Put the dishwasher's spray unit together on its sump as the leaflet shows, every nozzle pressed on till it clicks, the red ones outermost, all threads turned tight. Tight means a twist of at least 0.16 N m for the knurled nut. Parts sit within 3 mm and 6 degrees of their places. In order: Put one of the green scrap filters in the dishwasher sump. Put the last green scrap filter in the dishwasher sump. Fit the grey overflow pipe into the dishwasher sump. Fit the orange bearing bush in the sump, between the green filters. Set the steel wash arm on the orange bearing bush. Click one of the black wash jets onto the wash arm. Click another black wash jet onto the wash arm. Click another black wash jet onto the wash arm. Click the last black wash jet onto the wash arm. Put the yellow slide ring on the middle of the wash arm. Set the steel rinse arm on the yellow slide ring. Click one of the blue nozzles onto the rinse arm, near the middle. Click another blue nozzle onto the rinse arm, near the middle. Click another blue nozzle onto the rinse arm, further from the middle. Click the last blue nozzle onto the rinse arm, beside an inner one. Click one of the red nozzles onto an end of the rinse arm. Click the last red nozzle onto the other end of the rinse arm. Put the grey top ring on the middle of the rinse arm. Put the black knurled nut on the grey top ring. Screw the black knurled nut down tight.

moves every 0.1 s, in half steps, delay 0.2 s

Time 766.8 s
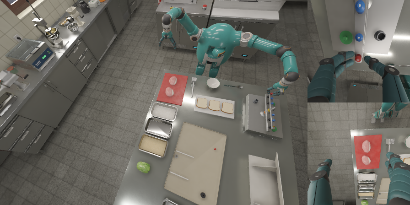C562 R508704501500600501595500470126t500425646i512574647m488574647e539671564 L732771398509600502406508533023t500522646i512482646m488481646e749721468

hold
L500490500
L500478500
L500462500
L500452500
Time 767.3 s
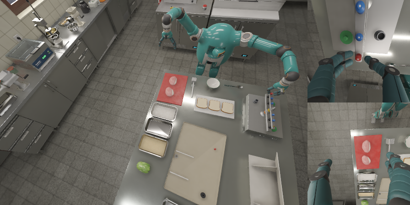C562 R508704501500600501595500470126t500425646i512574647m488574647e539671563 L732770398509600502406508533026t500522646i512479647m488479647e749721468

L500454500
L499464502
L500480500
hold
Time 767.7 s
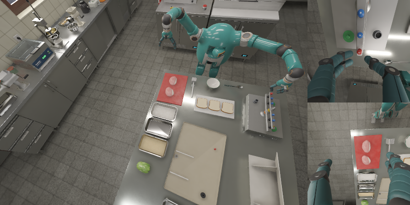C562 R508704501500600501595500470126t500425646i512574647m488574647e539671564 L732761398509600502406508533026t500522646i512479647m488479647e747718467

hold
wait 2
B500499500
B500497499
B500495499
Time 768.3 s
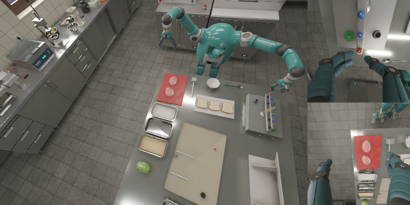C562 R508704501500600501595500470126t500425646i512574647m488574647e539671563 L732759398509600502406508533026t500522646i512479647m488479647e747717467

B500493499
B500490498
B500488497
B500487497
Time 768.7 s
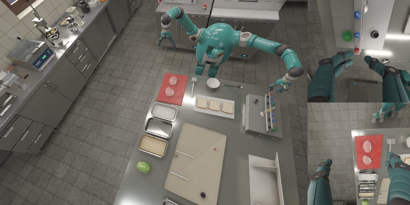C562 R505704502500600501595500469126t500425646i512574647m488574647e537671564 L729759399509600502406508533026t500522646i512479647m488479647e745717467

B500485497
B500483497
B499481496
B499479496
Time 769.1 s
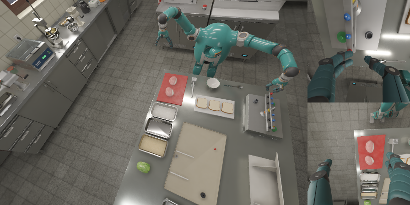C562 R499704505500600501595500468126t500425646i512574647m488574647e531671567 L722759400509600502406508534026t500522646i512479647m488479647e738717468

B500477495
B500475495
B500474494
B500472494
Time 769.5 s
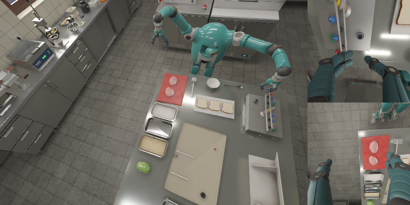C562 R489704511500600501594500467126t500425646i512574647m488574647e523671571 L711759402509600501407508536026t500522646i512479647m488479647e729717470

B500470494
B499469494
B499468494
B499467493
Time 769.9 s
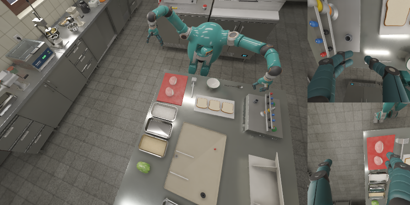C562 R477704517500600501594500465126t500425646i512574647m488574647e512671577 L696759404509600501408508537026t500522646i512479647m488479647e716717472

B500466493
B500464493
B500463492
B499462492
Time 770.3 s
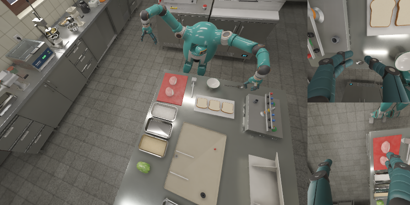C562 R462704525500600501593500464126t500425646i512574647m488574647e499671585 L679759408509600501408508539026t500522646i512479647m488479647e701717476

B499462492
B499461492
B500461492
B500460492
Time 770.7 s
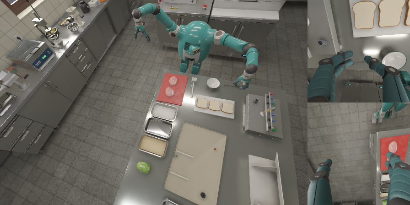C562 R446704535500600501592500461126t500425646i512574647m488574647e484671593 L660759413509600501409508541026t500522646i512479647m488479647e683717480

B499459492
B499459492
B499459491
B499459491
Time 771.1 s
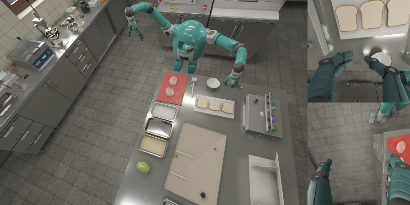C562 R428704545500600501591500459126t500425646i512574647m488574647e468671603 L640759418509600501410508544026t500522646i512479647m488479647e665717484

B500460492
B500460492
L500500500 B499460492
B499460492
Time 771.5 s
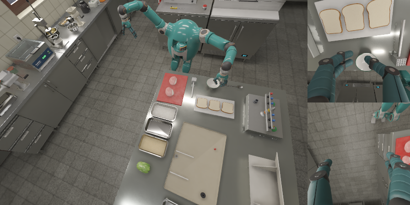C562 R414704556500600501590500457126t500425646i512574647m488574647e453671613 L622759423509600501411508546026t500522646i512479647m488479647e646717489

B499460492
B500461492
B500462492
B500463492
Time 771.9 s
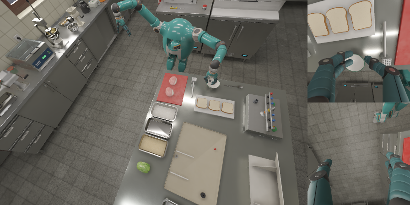C562 R395704568500600501589500455126t500425646i512574647m488574647e438671623 L600759430509600500413508548026t500522646i512479647m488479647e628717495

B499463492
B499464493
B499466493
B500468493
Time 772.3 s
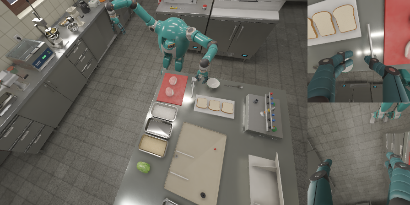C562 R380704579500600501588500452126t500425646i512574647m488574647e424671633 L581759436509600500414508550026t500522646i512479647m488479647e611717500

B500469493
B500470494
B499471494
B499472495
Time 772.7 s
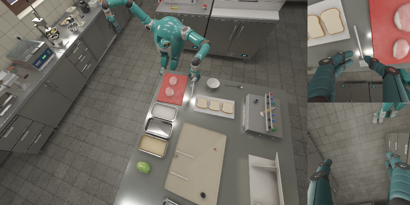C562 R367704589500600501587500451126t500425646i512574647m488574647e412671643 L566759442509600500415508552026t500522646i512479647m488479647e596717506

B500474495
B500476495
B500478495
B500480496
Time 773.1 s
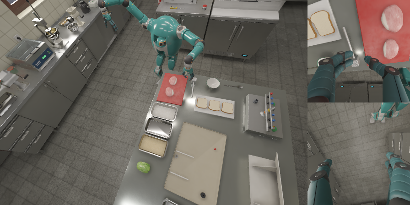C562 R357704598501600501586500449126t500425646i512574647m488574647e402671650 L553759447509600500416508553026t500522646i512479647m488479647e584717511

B500482496
B500484496
B500485497
B499487498
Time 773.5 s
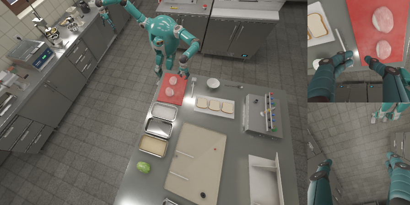C562 R349704604501600501586500448126t500425646i512574647m488574647e395671656 L543759451509600500416508554026t500522646i512479647m488479647e575717514

B499489498
B500492498
B500494499
B500496499
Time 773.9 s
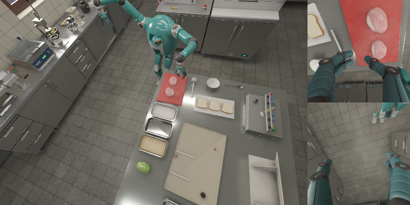C562 R344704608501600501585500448126t500425646i512574647m488574647e390671660 L537759454509600499417508555026t500522646i512479647m488479647e569717517

hold
B501499500
B504499502
B509498503
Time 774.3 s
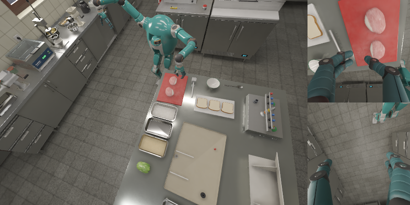C562 R343704609501600501585500447126t500425646i512574647m488574647e389671661 L536759454509600499417508555026t500522646i512479647m488479647e567717517

B514497505
B518496506
B521495508
B525494509
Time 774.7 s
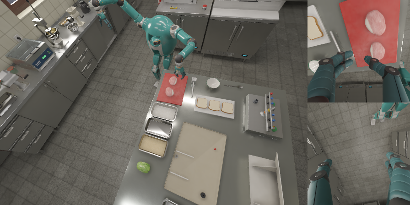C562 R341704604500600501586500448126t500425646i512574647m488574647e386671658 L535759452509600499416508554026t500522646i512479647m488479647e566717515

B530494511
B534493512
B538492513
B541492515
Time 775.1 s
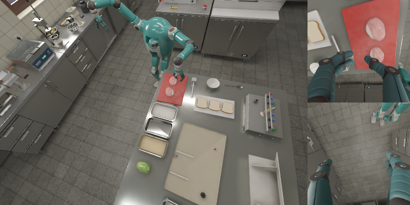C562 R334703593500600501587500450126t500425646i512574647m488574647e378671647 L532759446509600500415508552026t500522646i512479647m488479647e561717510

B545491516
B548490517
B551489519
B554489520
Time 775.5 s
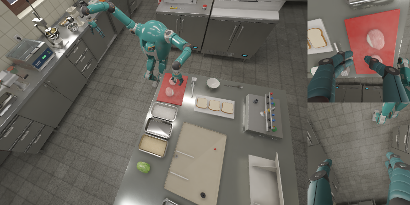C562 R324704573500600501589500454126t500425646i512574647m488574647e365671629 L528759434509600500413508548026t500522646i512479647m488479647e554717500

B558489521
B561488521
B563488522
B565487523
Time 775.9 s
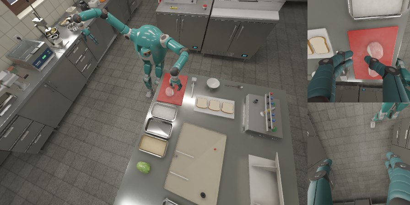C562 R310704542500600501592500460126t500425646i512574647m488574647e349671604 L523759417509600501410508542026t500522646i512479647m488479647e546717486

B567487525
B568486525
B570486525
B572486526
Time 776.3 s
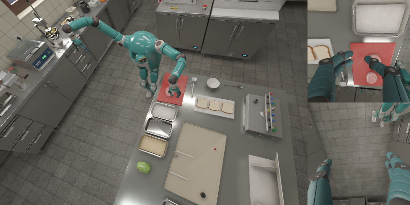C562 R297704507500600501594500467126t500425646i512574647m488574647e332671573 L519759398509600501407508536026t500522646i512479647m488479647e537717469

B573486526
B573486526
B574486527
B575486527
